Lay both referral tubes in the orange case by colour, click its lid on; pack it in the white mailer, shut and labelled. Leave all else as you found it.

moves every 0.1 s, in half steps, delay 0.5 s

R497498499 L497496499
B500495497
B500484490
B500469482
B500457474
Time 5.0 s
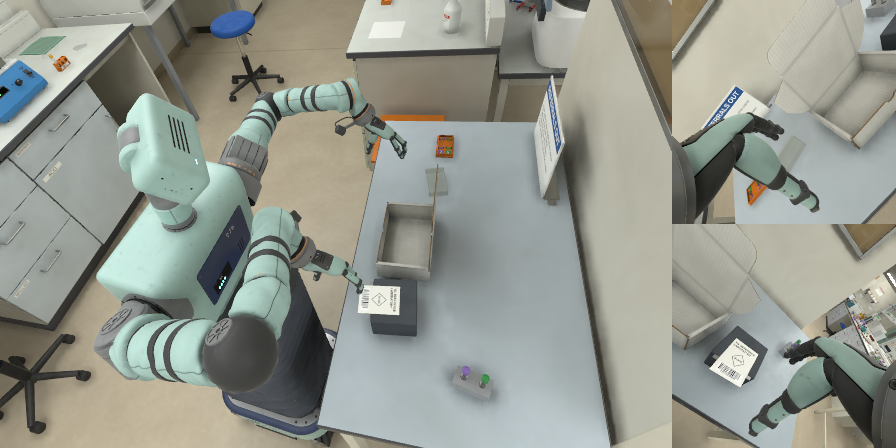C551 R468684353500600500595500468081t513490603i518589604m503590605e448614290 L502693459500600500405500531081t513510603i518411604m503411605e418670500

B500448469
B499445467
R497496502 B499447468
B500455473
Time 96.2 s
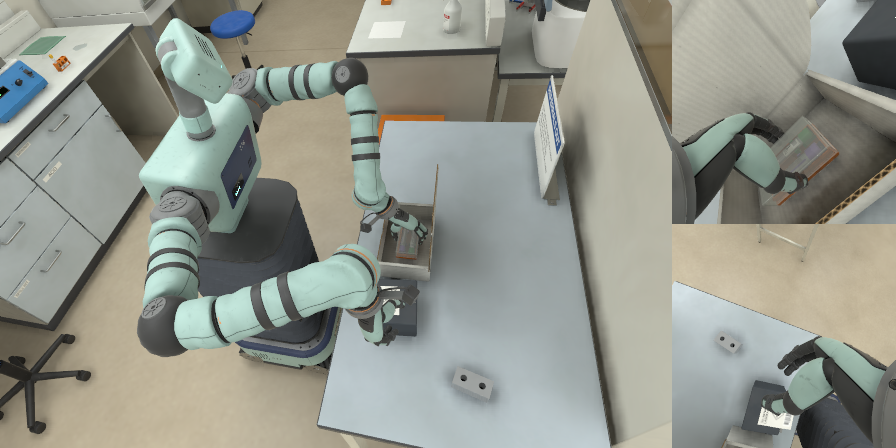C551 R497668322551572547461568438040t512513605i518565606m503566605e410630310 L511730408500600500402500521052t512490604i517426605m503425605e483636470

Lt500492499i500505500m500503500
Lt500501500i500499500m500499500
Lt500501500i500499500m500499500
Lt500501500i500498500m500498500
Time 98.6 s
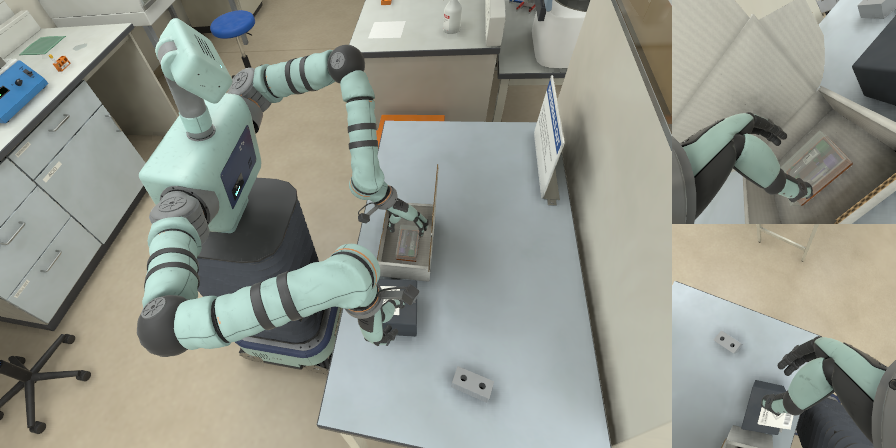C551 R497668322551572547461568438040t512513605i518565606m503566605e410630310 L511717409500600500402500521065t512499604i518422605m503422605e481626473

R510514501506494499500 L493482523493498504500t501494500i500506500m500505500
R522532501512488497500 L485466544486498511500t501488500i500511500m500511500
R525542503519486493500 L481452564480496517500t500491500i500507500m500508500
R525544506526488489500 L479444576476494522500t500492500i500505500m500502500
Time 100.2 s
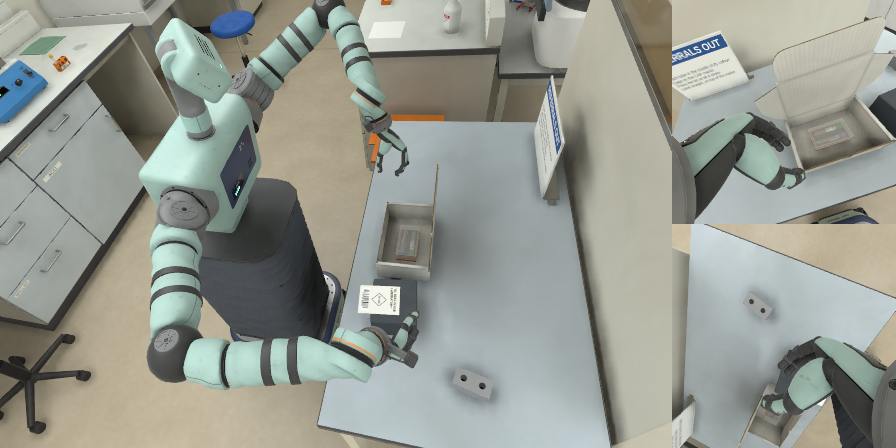C551 R505685326564522574490597480040t512513605i518565606m503566605e406647306 L503691442466585459407463501037t513484604i518436606m503434606e473617524

R493508511522526486500 L502490529496472524500
R492508514520528487500 L503490528499472524500
R492508514520530490500 L502492527500472523500e495496503
R494506513520530490500 L503494524501470521500
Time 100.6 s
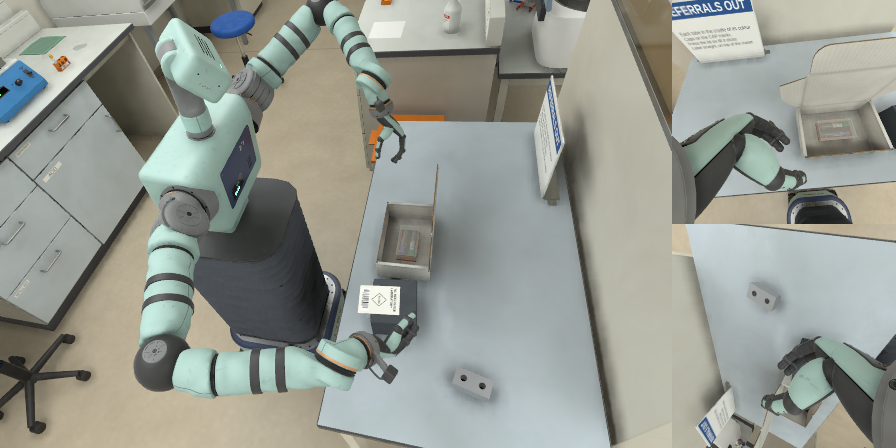C551 R505688329578496563503600502040t512513605i518565606m503566605e396652303 L503686451460573445419443483040t512487605i518434605m503435605e467619534

R495506515518530491500 L504494521501470521500
R495506515519530493500 L505494520502470522500
R496506517518530496500 L504496518502470522500
R494506518518532498500e520484502 L503498517503470520500
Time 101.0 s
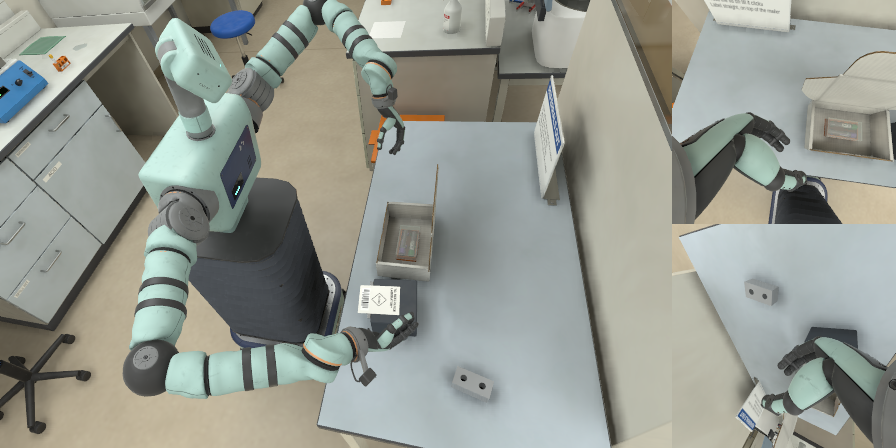C551 R504689330587482545513598514040t513513605i518565606m503566605e392654303 L504685456460566436434431470040t512487605i518434605m503435605e465620537

R496506517516534499500e525494503 L505500516504470518500
R496508517515532502500 L506500513504470518500
R494506518518532506500 L506500513504468518500
R495506519519532507500 L506500510505468520500
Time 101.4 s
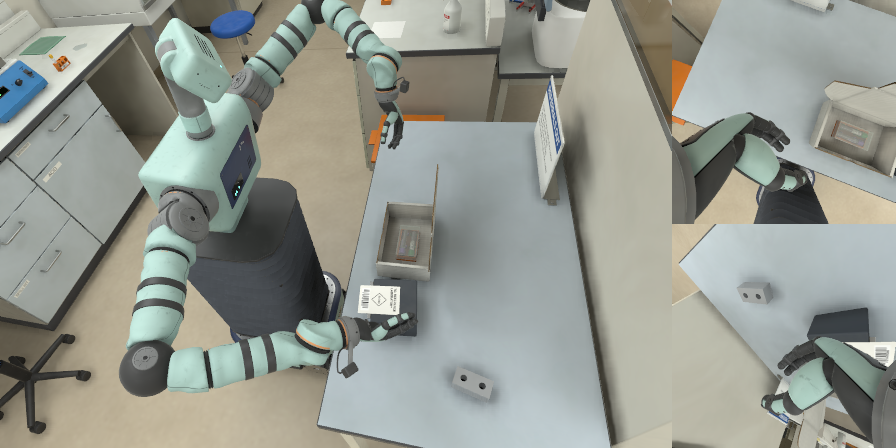C551 R503691332594471521523594525040t513513605i518565606m503566605e390654303 L505684460465560428455422456040t512487605i518434605m503435605e464619538

R498506520517532508500 L507500507505468520500
R498506520516530511500 L507502507506470517500
R496504521517530513500 L507502507506470517500
R498504523518530515500 L506502506506468517500
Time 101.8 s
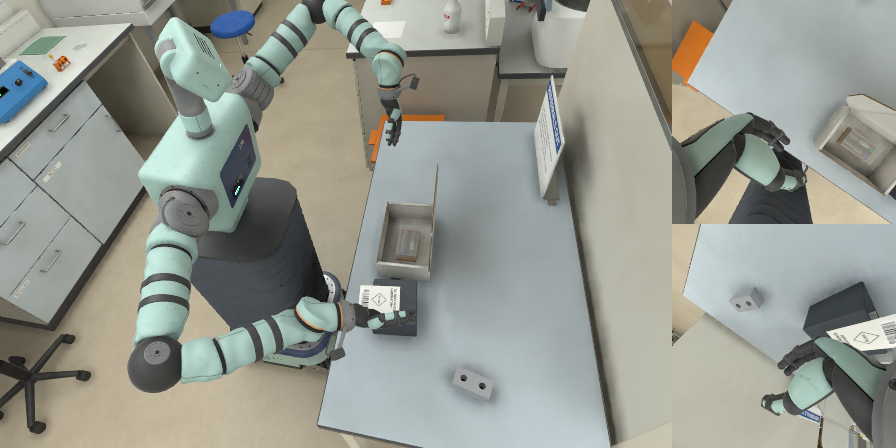C551 R503693335595471493530591530040t513513605i518565606m503566605e395652303 L507684463474558422479418446040t512487605i518434605m503435605e464619538

R499504524518528517500 L507502503508468516500
R499502524519526519500 L507502503508468516500
R500502523520524521500 L507504500507468515500e510496482
R501502525519522523500 L506504499507468515500
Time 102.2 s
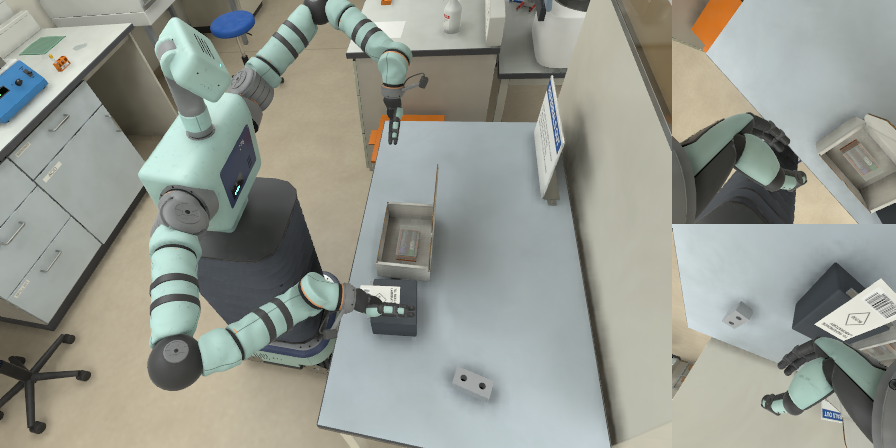C551 R502696339593481467531588535040t513513605i518565606m503566605e402655304 L509685464485558420505420441040t512487605i518434605m503435605e466619537

R501502525519520523500 L508504497508468516500
R502500527520516525500 L508504497507466515500
R502500527521514527500 L510504496507466515500
R504500526522512529500 L509504495508468514500
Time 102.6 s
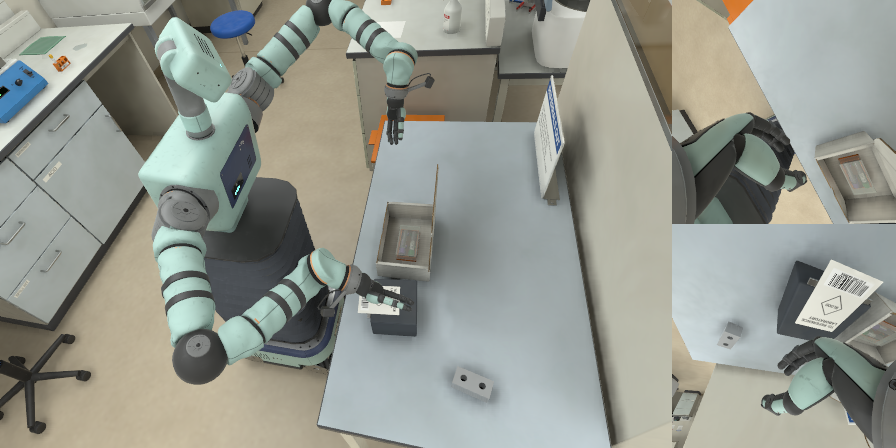C551 R502698343585499447527587542040t513513605i518565606m503566605e411657307 L512686465497561421530425441040t512487605i518434605m503435605e467620534

R506500525522506529500 L507506493508468514500
R507498526522504529500 L508506490508466514500
R507496526523500530500 L510506489507466512500
R507496526523496530500 L510506489507466512500
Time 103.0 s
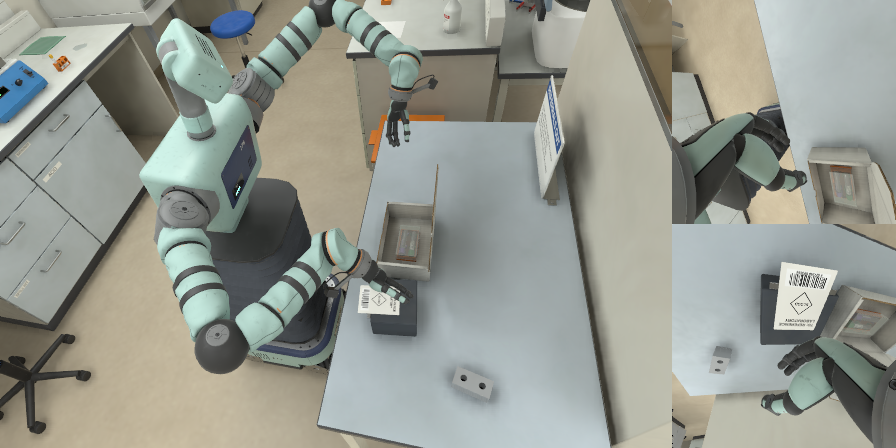C551 R503700349573526437516583553040t513513605i518565606m503566605e422656312 L515688465511567426556434449040t512487605i518434605m503435605e470619530

R509496525522494529500 L510506489507466512500
R511496526523490526500 L509506488507466512500e517502471
R513496525523488526500 L510506486507466512500e515502472
R515494524524486523500 L510506482506466510500e517506471
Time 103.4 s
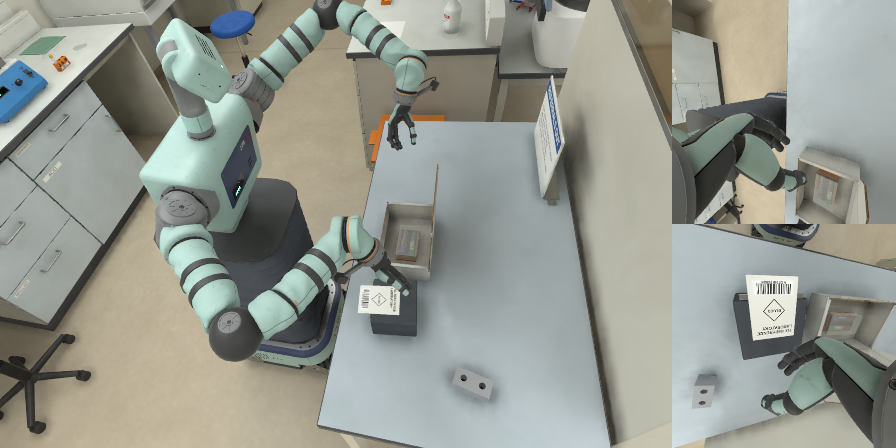C551 R505701355562552442500575566040t513513605i518565606m503566605e428653316 L518690463522573435574444462040t512487605i518434605m503435605e473620526

R515494524523482521500 L512508481506466510500e515508472
R516494523523478521500 L512508481506466510500e514508473
R518494522520478518500 L511508479506466510500
R517494520520478513500 L511508479505466509500
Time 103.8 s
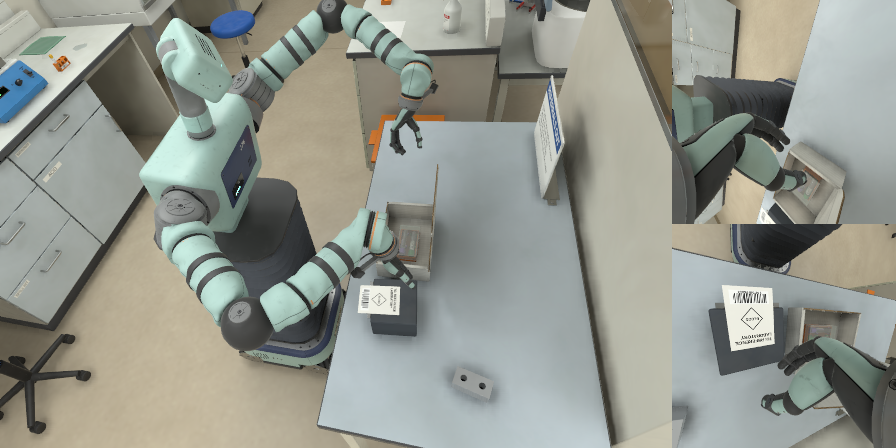C551 R507701360554571454483562576040t513513605i518565606m503566605e432652318 L520692461529578445585453478040t512487605i518434605m503435605e475620523

R512494516516482511500 L512508478507464507500
R507494512511486507500 L513508475507464507500
L514508473506464506500
L513508471504464507500
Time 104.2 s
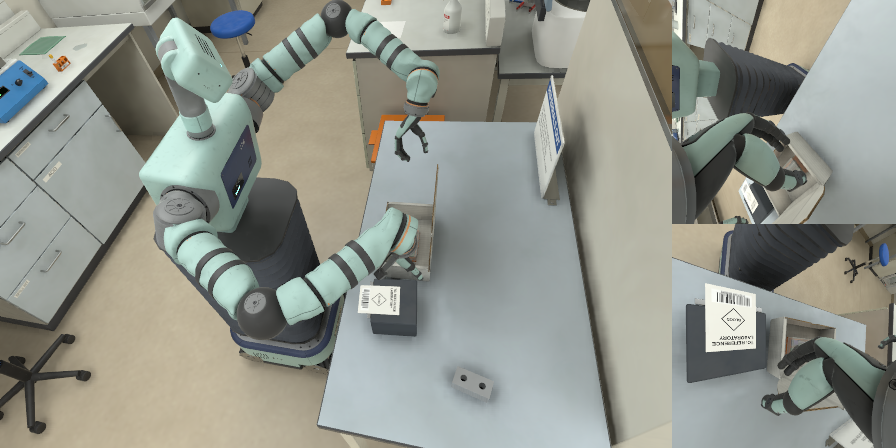C551 R511701366545586475462544581040t513513605i518565606m503566605e438653323 L524695457535583458592461499040t512487605i518434605m503435605e478621517

L511506472503466505500
L511506472505468504500
L510506478504474502500
L507504484503482501500
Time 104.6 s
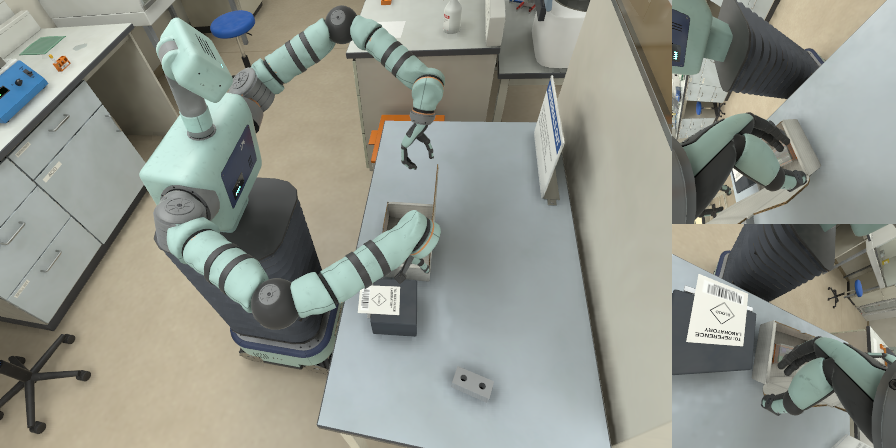C551 R514701370541591491449531580040t513513605i518565606m503566605e443655329 L528698451540588475591467526040t512487605i518434605m503435605e481623509

L501500494501490502500
R498496501
hold
hold
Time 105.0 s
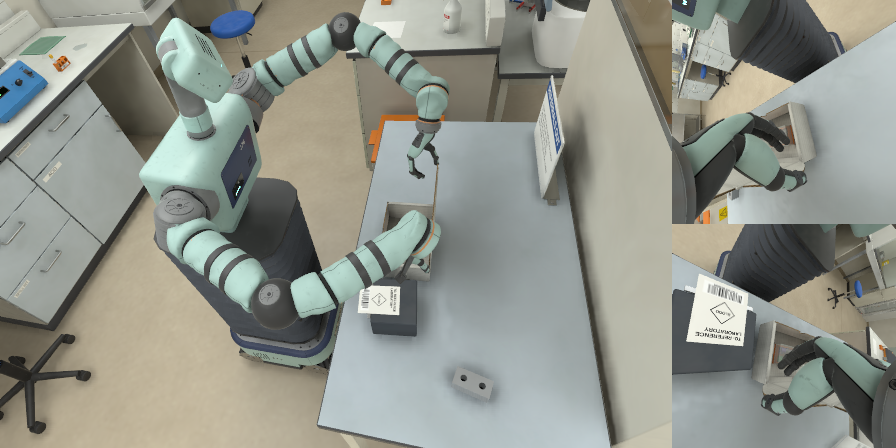C551 R513701370541591490449532580040t513513605i518565606m503566605e443655329 L531700446541590486584469544040t512487605i518434605m503435605e482624504

hold
hold
R497498499 L497498499
R496498498 L496498498
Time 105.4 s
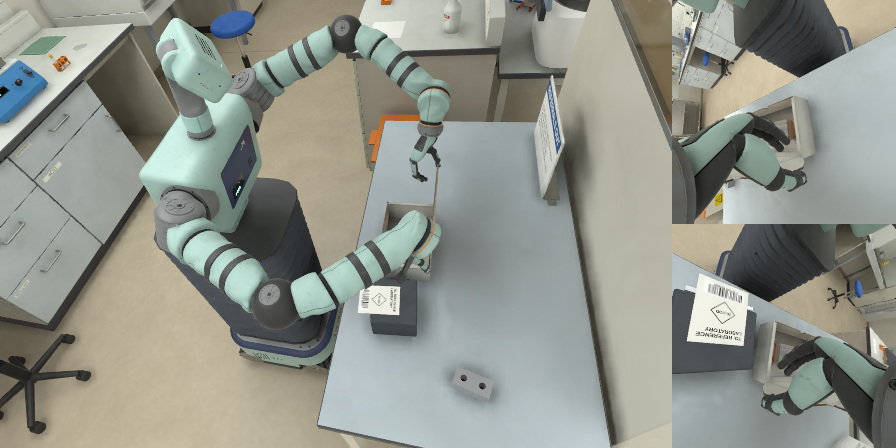C551 R514701370541591490449532580040t513513605i518565606m503566605e443655329 L531701445541591490581469549040t512487605i518434605m503435605e483625502

hold
hold
hold
R521498504500502500500t500498500i500502500m500502500 L514494489501498497500t500502500i500498500m500497500
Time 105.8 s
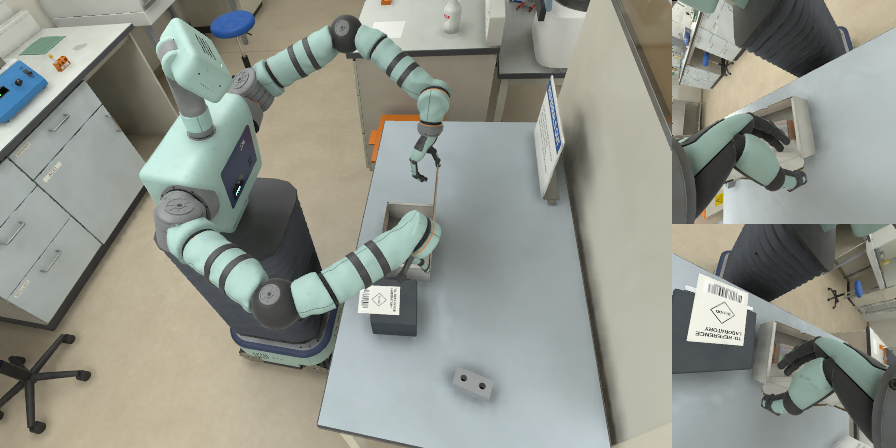C551 R514701370541591490449532580040t513513605i518565606m503566605e443655329 L531701445541591490581469549040t512487605i518434605m503435605e483625502

R541496510503504501500 L528494473499494498500
R532496529504510500500t500498500 L515496460496488500500m500498500
R514496545508518497500 L494496457491482501500
R500494535510524496500 L485494472489478502500
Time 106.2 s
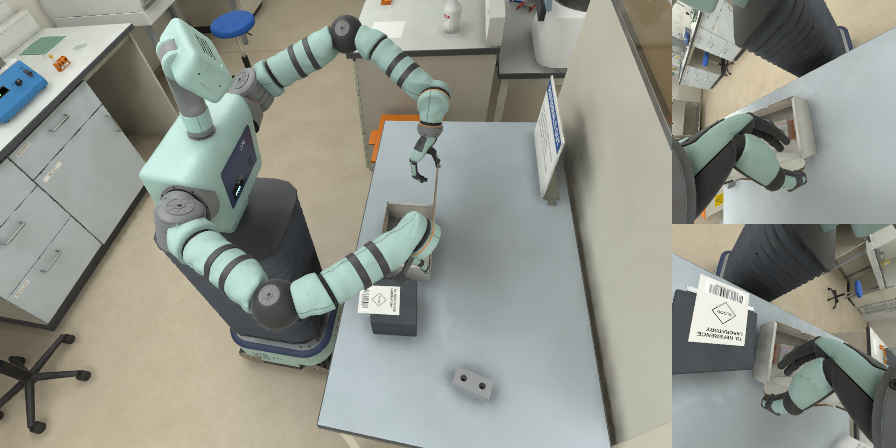C551 R513701369541591490449532580040t513513605i518565606m503566605e443656329 L531701444541591490581469549040t512487605i518434605m503435605e483625502

R492492517511526495500 L485492488489474502500
R491494508512526497500 L488492496487474501500
R493494507512526497500e487502482 L491494496487474501500
R494496506512526497500e487500482 L492496498488474503500e497494514
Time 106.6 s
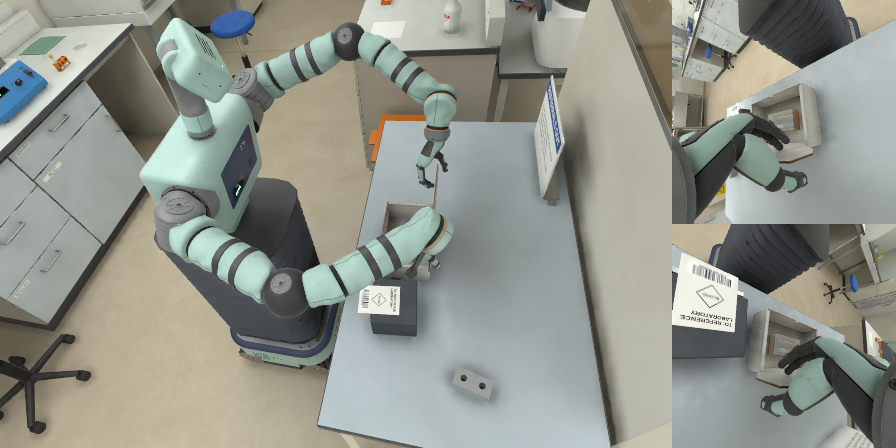C551 R520701374540591490454529584043t512512605i518567606m503568605e448656334 L535701438541591491578470555044t512489605i518432605m503432605e484627497

R494496506512526497500 L492494498488476503500
R491494505512526497500 L490494499488474503500
R493494507512524497500t501500500 L490494499488474503500t501500500
R493494507512526497500 L489494497488474503500
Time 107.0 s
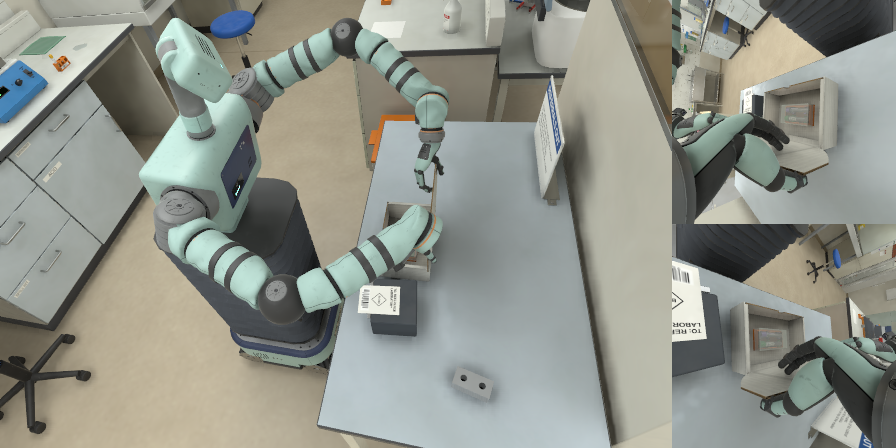C551 R519700378541591490474522594044t512511605i518567606m503568605e445657330 L532700434542590491564478574044t512489605i518432605m503432605e483625501

R493494507512526497500t502501500 L489494497488474503500t502499500
R493494507512526497500 L491494496488474503500
R493494507511526495500t503502500 L491494496487474501500t503498500
R494494509511526495500m499500499 L491494496488474500500m499500500
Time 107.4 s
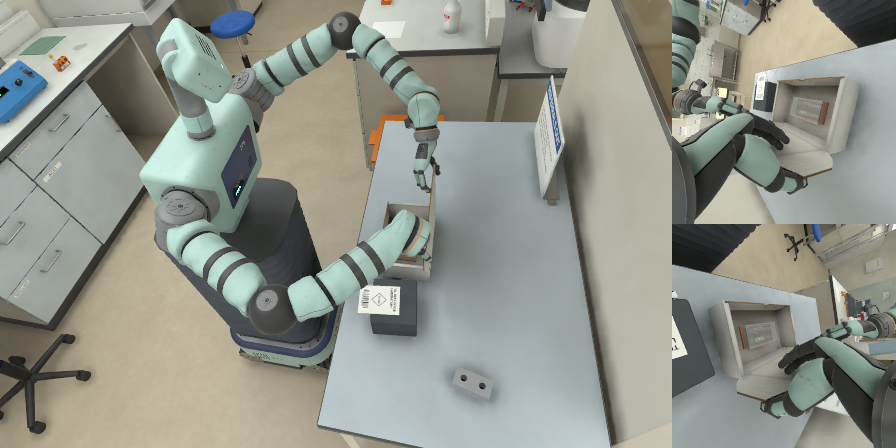C551 R518700379541591490492514599045t512510605i518567606m504568606e442657327 L531699434541591491550485585045t511490605i518432605m504432605e482623504

R494494509512526497500t503503500 L491494496489474502500
R492494510512526497500 L490494495488474503500t503498500
R493494511512526497500t503503500 L490494492487474501500t504498500
R495494510510522496500 L491496494489478502500m498499500
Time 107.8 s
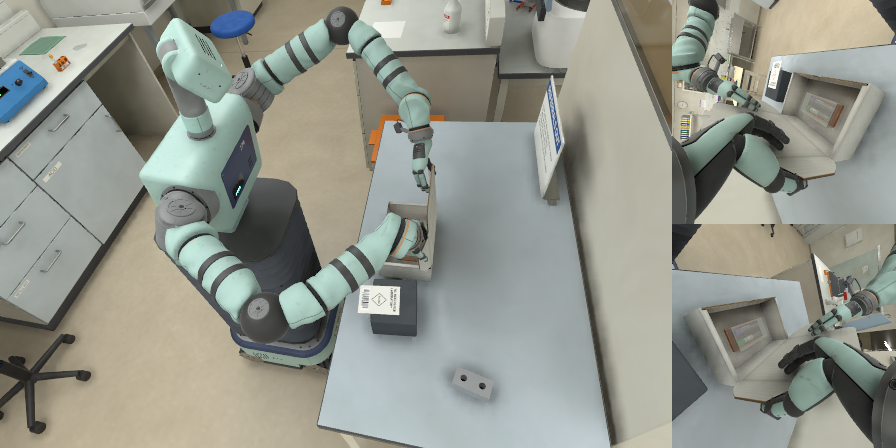C551 R517699380540591490511505599046t511509604i518567606m504568606e438658323 L530699433541591491533495594046t511491604i518432605m504432605e481621507

R496496509508518497500m499501501 L492494495492484503500t504498500
Rt503502500 L493496497496490500500
Rm499502501 Lt503498500m499498500
R498496501 Lm499497500
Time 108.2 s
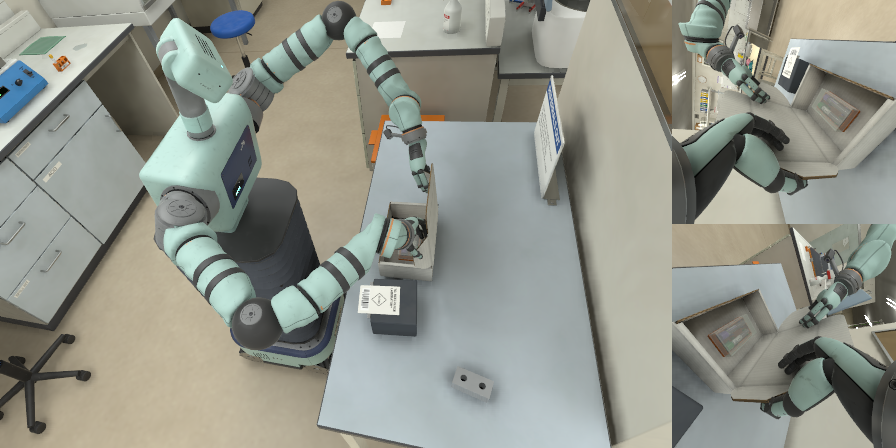C551 R516698382541591491531496595044t512510604i518567606m504567604e435657321 L528698432541591491514504599045t512490604i518432605m504433605e479618508

hold
Rt502501500i500497499m500498500 Lt501499500i500503500m500502500
R498496504t501500500i500495500m500495500 L497496499500502500500i500505500m501504500
R499496506500500500500t500500501i500495500 L498496497t500499500
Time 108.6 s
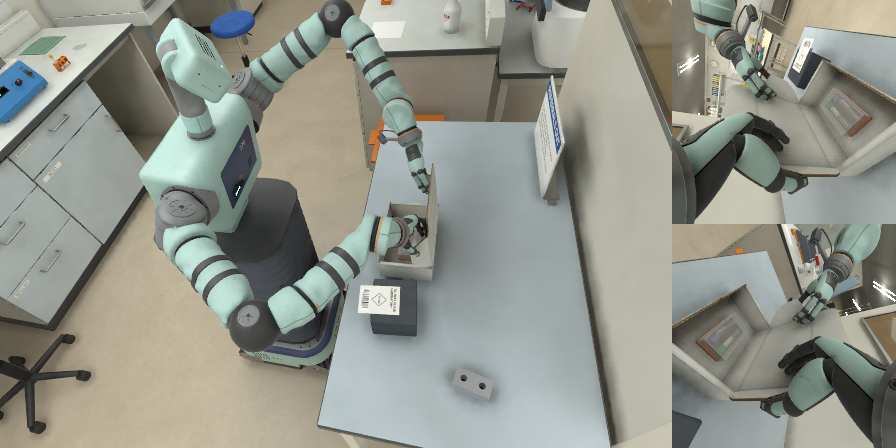C551 R516698383541591491540491591043t512511604i518567606m503567605e434657320 L527698431541591491503509600044t513489604i518432605m503434605e478616507

R499496506498498501500i500496500m500495500 L498498497501502502500t500499500i500505500m500504500
R499496506t500501500i500495500m500495500 L497498495t500499500i500505500m500504500
R500496507499498503500t501500500i500495500m500495500 L497496495503504501500t500499500i500505500m500504500
R500496507499496503500t501499500i500495500m500495500 L497496495i500505500m500504500
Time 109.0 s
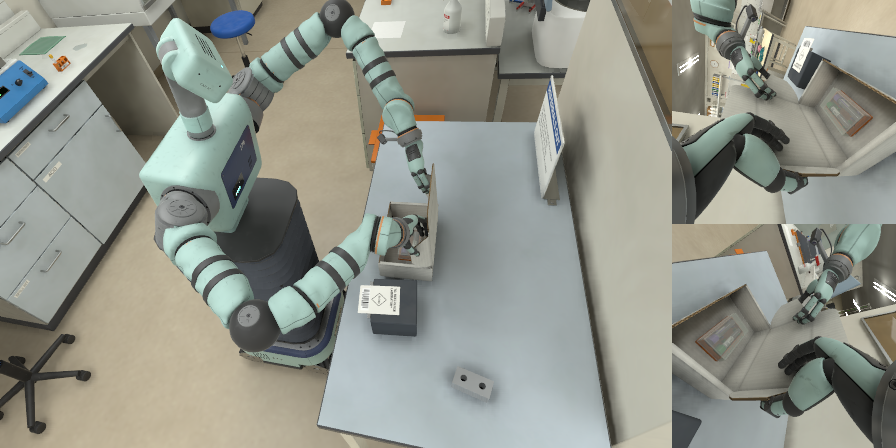C551 R516698383541591491540491591043t513511604i518566605m503566605e434657320 L527698431541591491504508600043t513489604i518433605m503434605e478616507

R500498507498496501500i500495500m500495500 L497496495501502502500t501498500i500505500m500504500
R500498507498498501500i500495500m500495500 L497496495501504502500t501498500i500505500m500504500
R500496507498498501500t500501500i500495500m500495500 L497496495501504502500i500505500m500504500
R500496507498496501500i500495500m500495500 L497498495501502502500i500505500m500504500
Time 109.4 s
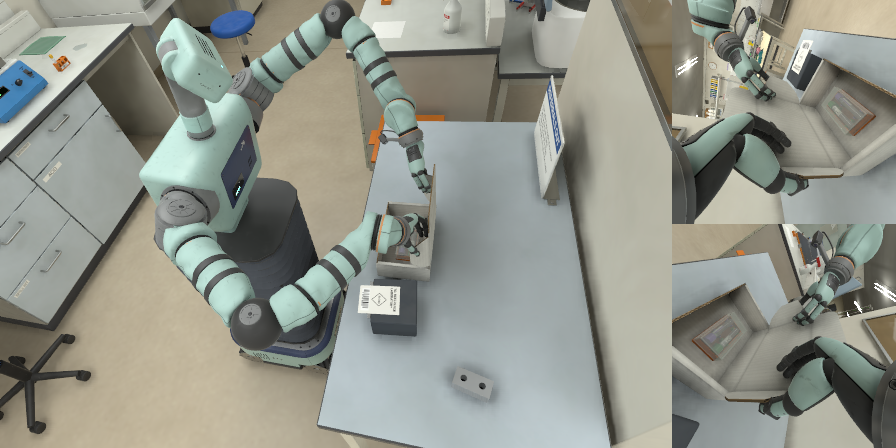C551 R516698384540591491539492592039t512507605i518559605m503559605e435657321 L527698430540591491506507600040t512492604i518440605m503439605e479616506

R500498507i500495500m500495500 L497498495503502501500t501497500i500505500m500504500
R497498507499498503500t501502500i500494500m500495500 L496498493503504501500i500505500m500504500
R499496506499498503500i500494500m500495500 L497498495501504502500i500505500m500504500
R500496507498498501500t501502500i500494500m500495500 L498498497501502502500i500505500m500504500
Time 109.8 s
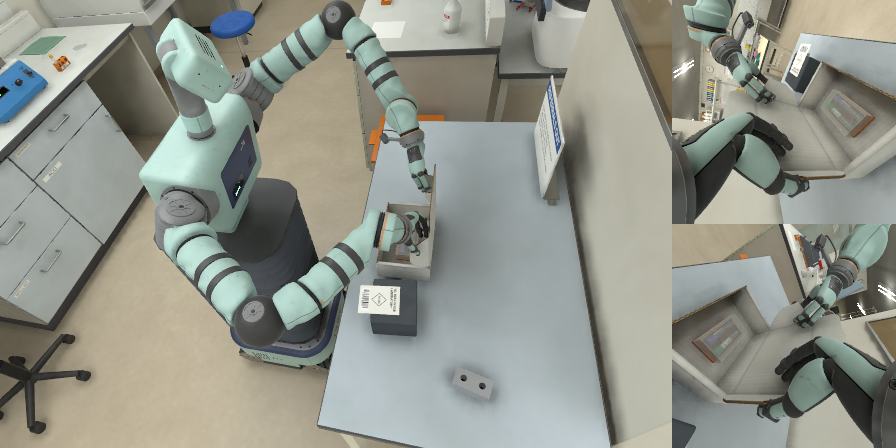C551 R517698385539592491537494593037t512504605i518554605m503554605e436657321 L527698429539592491509506599037t512493604i518445605m503443605e479617506

R499498506498498501500i500494500m500495500 L498498497501502502500i500505500m500504500
R499498506498498501500t500507500i500498499m500499499 L495496496501502502500i500505500m500504501
Rt500512500i500496497m500499498 Lm500504501
Rt501517499i499494496m500499498 Lm500505500
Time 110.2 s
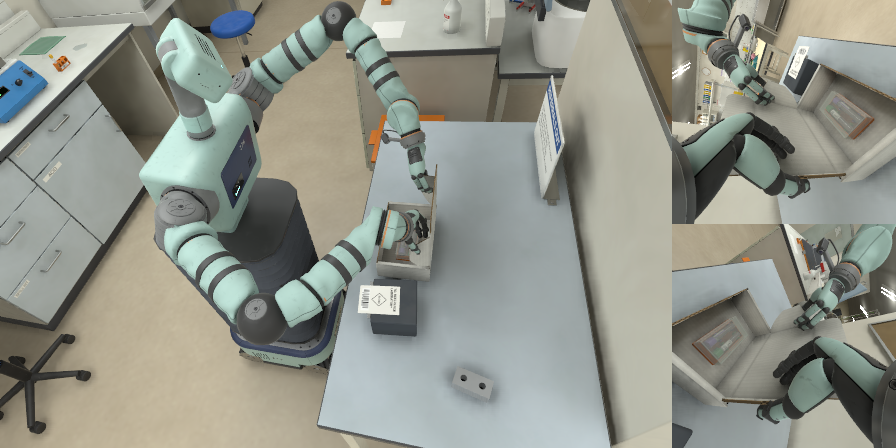C551 R517698386538592491535495594033t512503604i518548606m503548605e437657322 L527698428538592491511505599033t512495604i518451605m503448605e479617504

Rt501516499i500495496 Lt500494500i500502499m500501499
Rt501517498i500495498m500495499 Lt501488500i500505498m500501498
Ri500495499m500494499 Lt501483499i499507497m500502498
Rt500512498i499495499m500494499 Lt501481499i499508497
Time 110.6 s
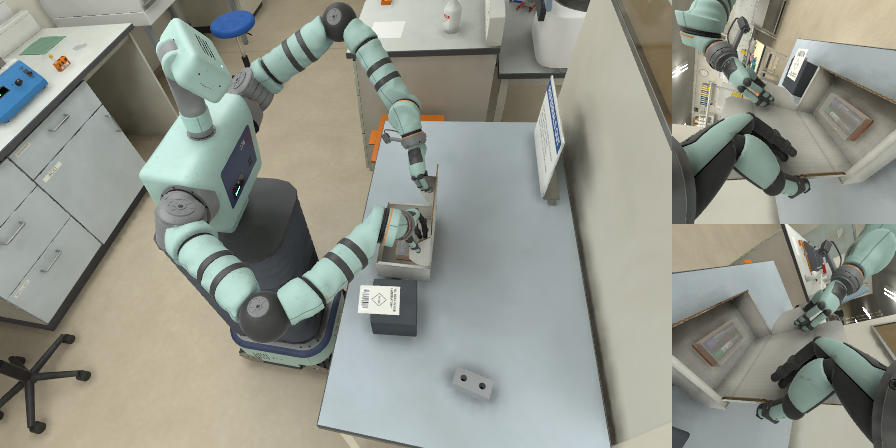C551 R517698387537592491534496594027t513504604i517542605m503544605e438657323 L526698427537593492512504599028t512495604i518456606m503453606e480617504

Rt500510499i499495499m500495500 Lt501485498
Rt500509499i499496499m501496500 Lt501486498i499506497m500505499
Rt501510498m501496500 Lt501488498m500506500
Rt501512497 Lt501489498m501506499
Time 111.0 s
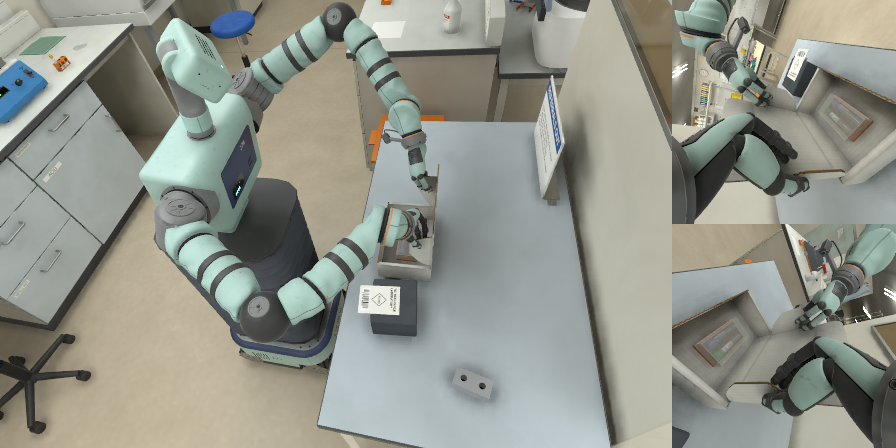C551 R517698387537592491534496594010t513516604i517536602m503541603e438657323 L526698427537593492512504599021t512492604i518460604m503455604e480617503

Lt501488498m501506500
hold
Li499504498
Lm500502499
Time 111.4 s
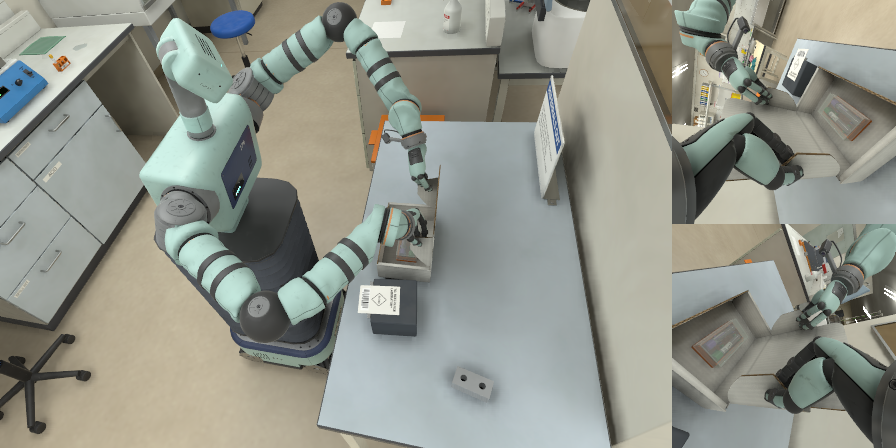C551 R517698387537592491534496594001t513520604i517532602m504535603e438657323 L526698427537593492512504599003t513479604i517468601m503460603e480617504

R497498502499498498500 L496498498499500498500t501488497
R491500505497500492500 L491500496497500492500
R484502508498500485500 L481504495498500485500
R475506509495500477500 L474508500496500479500t501487497
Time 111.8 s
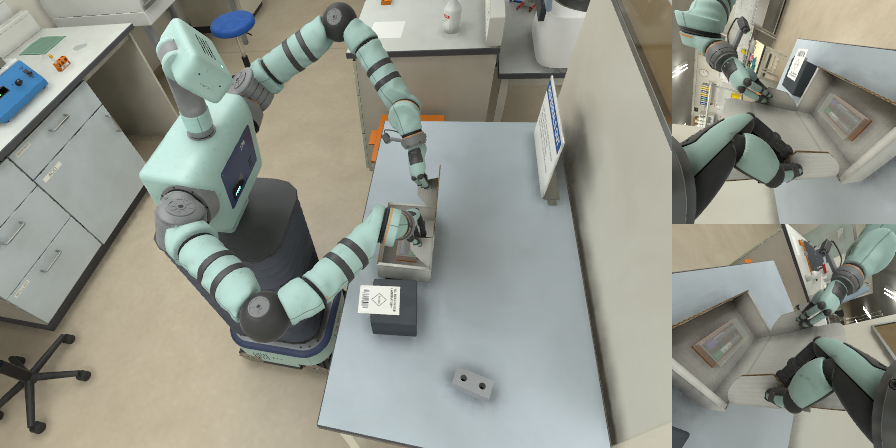C551 R517698387537592491534496594000t513521604i517532602m504533603e438657323 L526698427537593492512504599000t513478604i517467602m504465604e480617504

R469510507493500474500 L472510503493502474500
R470514509494498471500 L468512506493502469500
R471516511493498469500 L470514505493500469500
R472516508493500469500 L471516506494500471500
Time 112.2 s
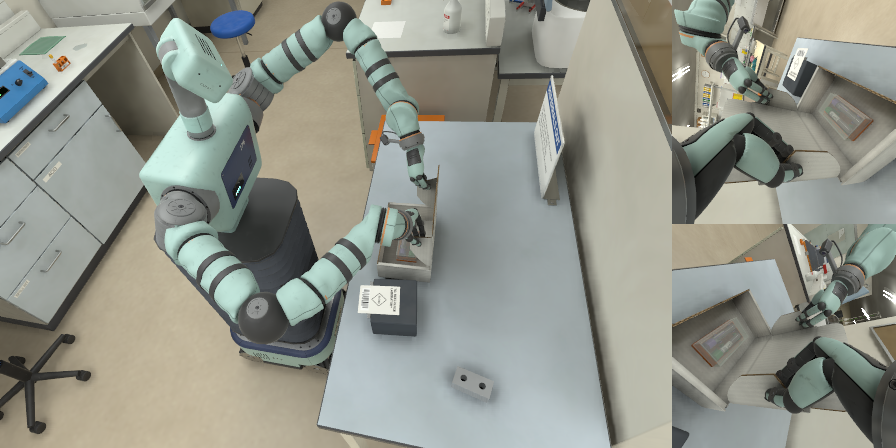C551 R516698388541591490534495594000t513521604i517532602m504533603e437657323 L525698427540591491512505599000t513478604i518467602m504466603e479617504

R474518507494500471500 L473518505494500471500
R475520509494500471500 L474520504493500469500e517536508
R476522508493500469500 L475522506493502469500e521554522
R477522505491496470500 L477522509494504471500e520562525
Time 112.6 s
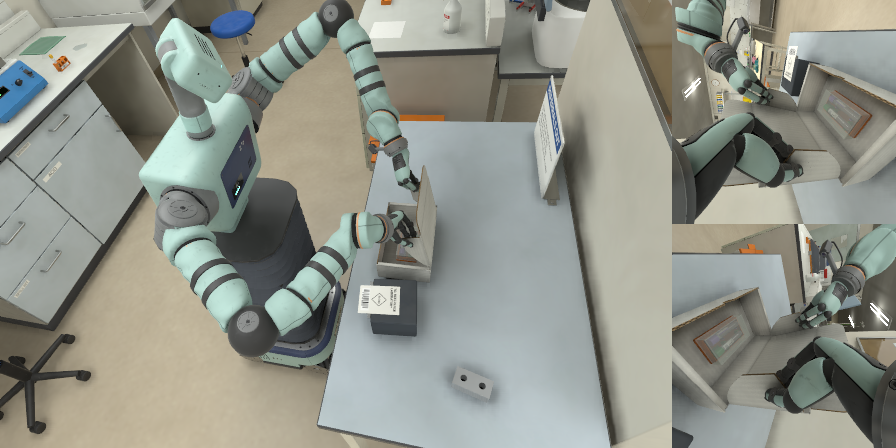C551 R510701389561578485532493595000t513521604i517532602m504533603e431663318 L519701427560578486514507599000t513478604i518467602m504466603e478614504

R479522501489494474500 L480522510498506473500e517558524
R481520500488492477500e470534497 L483520511500508474500e513558525
R482520497487490480500e472526496 L485520509501510476500e510556527
R485514498489492483500e476518499 L489514509502508480500e505542520
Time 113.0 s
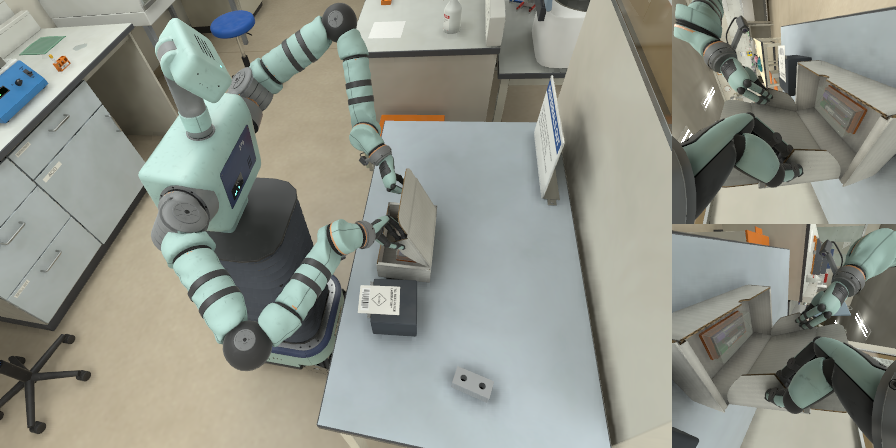C551 R506704390574564482530491595000t513521604i517532602m504533603e426672317 L515704428575564483515508598000t513478604i518467602m504466603e480618504

R487512498493494488500 L489512509500506486500i498505497e503532517
hold
R498500501499500498500t502512497i499497498
hold
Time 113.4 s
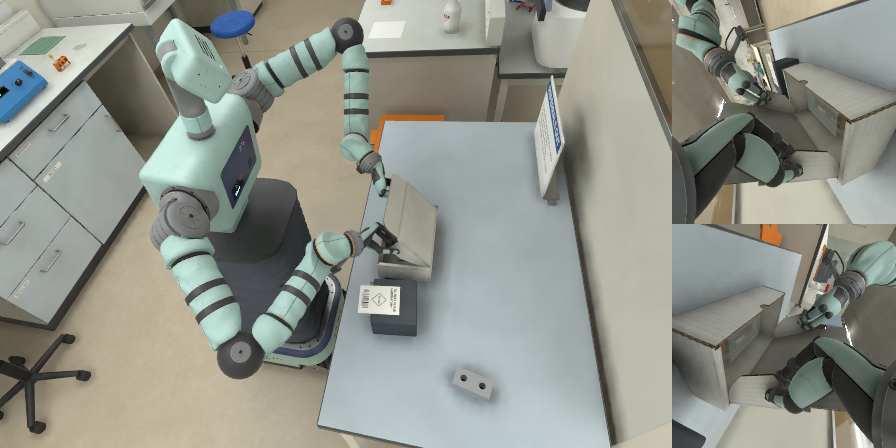C551 R502708390586548482524494597000t513521604i517532602m504533603e419683316 L512708430585548478522506597000t513478604i518467602m504466603e483630510

R498498501
Rt502508499i500498500
R497498499t500502500i500499500
R499498498t500499500i500501500m500501500
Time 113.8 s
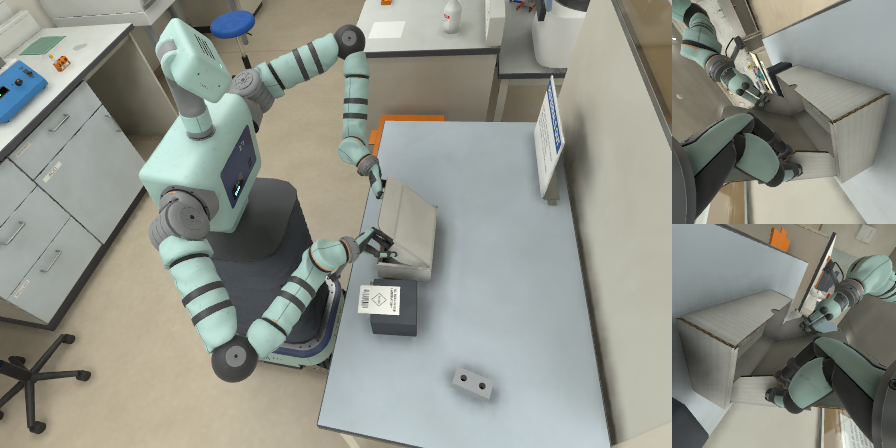C551 R501710390590541483520497598000t513521604i517532602m504534603e415686316 L511710432588541475526503597000t513477604i517466602m504465604e484636514

R499498498i500501500m500502500
R496496498t500498499i500502501m500503500
R490492499i500503502m501503501
R479488504t501494500i501510503m501510501
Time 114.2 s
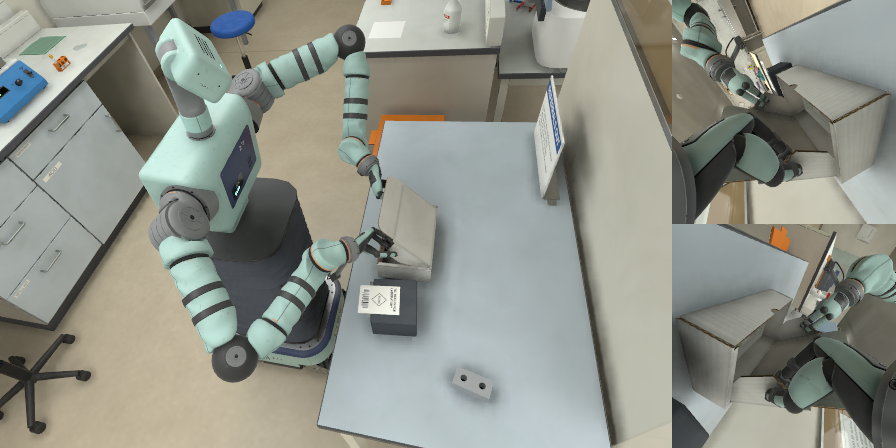C551 R501710390590541482520497598000t513521604i518532602m504534603e415686316 L511710432588541475526503597000t513477604i516466602m504465604e484636514

R464482506t500490501i502522503m501519502
R451476500t500486501i501527503m500528503
R442476475t500485501i501528501m499526502
R449478444503504501500t500484500i499523499m498524500
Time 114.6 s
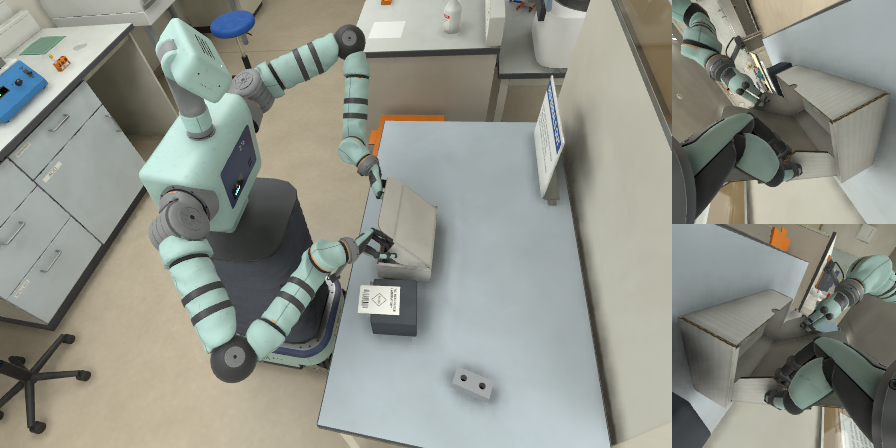C551 R500710389590541483520497598004t512519604i518534602m504536603e414686316 L511710432588541475526503597000t513477604i516466602m504465604e484636514

R477482420508510509500t501487500i499521499m498516500 Lt503489497m500503498
R504484408514516515500t500491499m499513499
R520482407518522517500t500497500
R526482413519524519500t500501500
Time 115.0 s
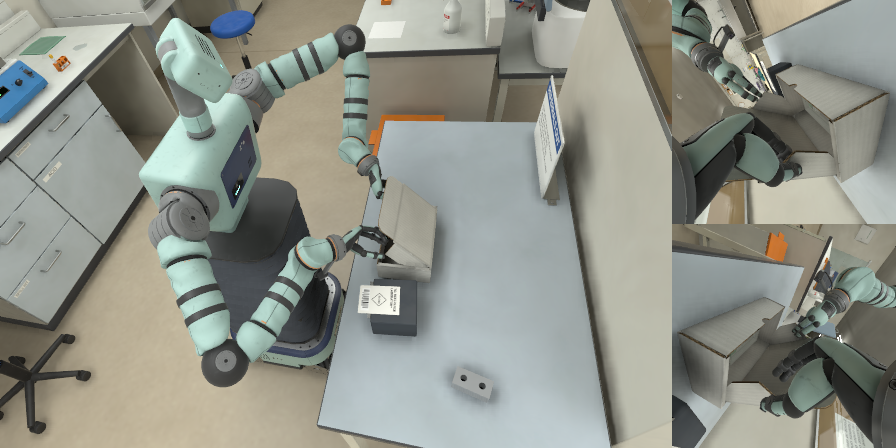C551 R492706389590541483520497598036t512508604i519555606m506557606e410685313 L511710432588541475526503597000t513477604i516466602m504465604e484636514

R527480422520524521500t500503501
R529478428518524522500t500504500
R528476435517526520500t500504500
R526474444519526519500
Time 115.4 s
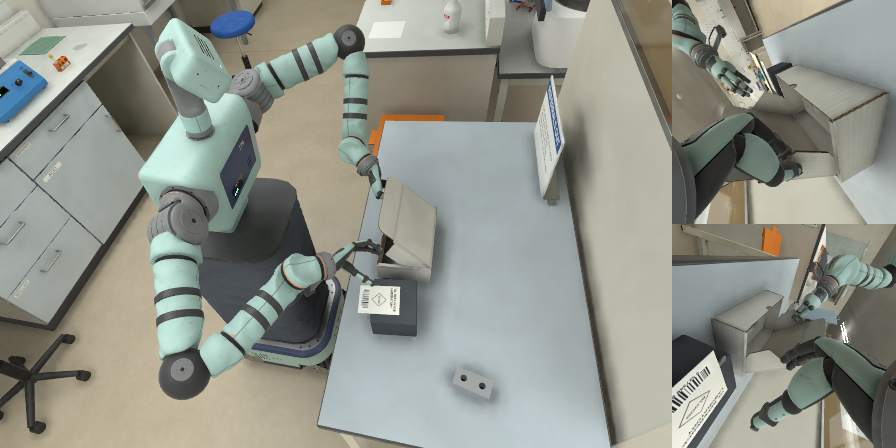C551 R488703371584549478530491595073t513493604i518579606m504578606e397672306 L510710431588541475526503597000t513477604i516466602m505465603e484636514

R525472454519524519500
R526470465517522520500
R526470477518524522500
R523468488518524522500
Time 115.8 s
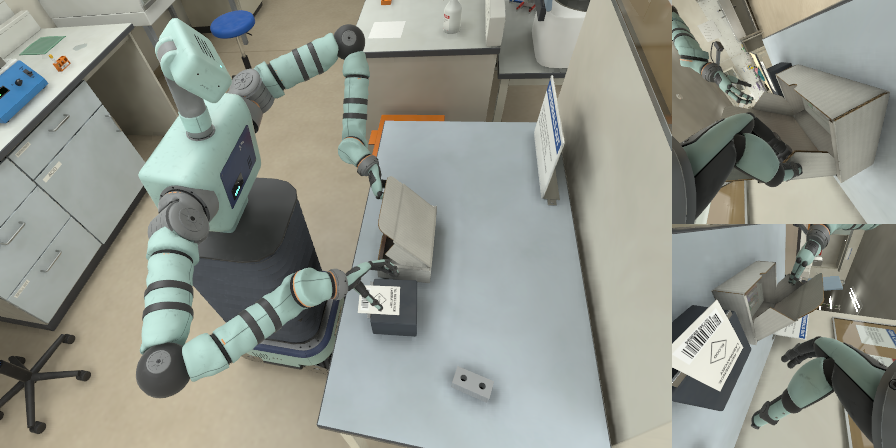C551 R494700353571565472548484586072t513496605i518580606m504581605e395659303 L510710431588541475526503597000t513477604i516466602m505465603e484636514

R522466501518524522500
R523464514516524523500
R522464529515524521500
R521464541515524521500
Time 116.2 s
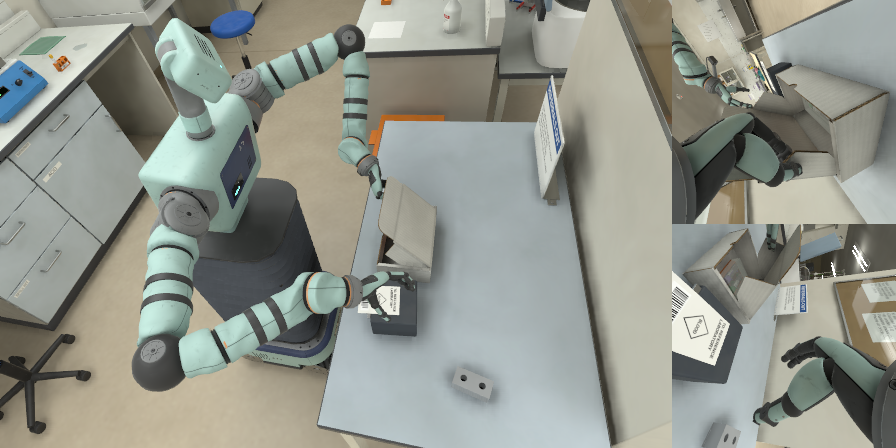C551 R500695343554579471566481573070t513498605i518580606m504581605e398651304 L510710431588541475526503597000t513477604i516466602m505465603e484636514

R518464552514524522500
R516464563514524522500
R513466574515524524500e571476539
R510470581513524525500e574470548
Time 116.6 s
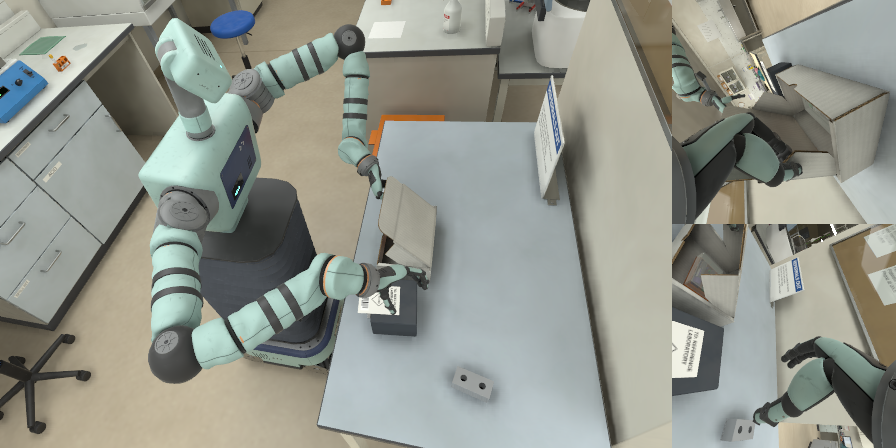C551 R505688344534590475581485557070t513498605i518580606m504581605e406648305 L510710431588541476526503597000t513477604i516466602m505465603e484636514

R510472588512524523500e574470555
R506476593510524524500
R502480595510524524500
R501486593510524524500
